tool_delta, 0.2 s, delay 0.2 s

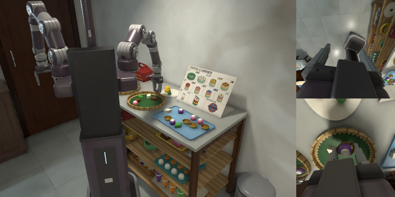R 56 710 1650, 0 100 -1, 66 -1 -75, 51. L -718 521 1406, 0 100 0, 90 0 44, 94. Base. Camera 790, -1 43 90, 100 3 0

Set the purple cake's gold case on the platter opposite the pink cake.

R511474545501500500498 L500500500500500500500
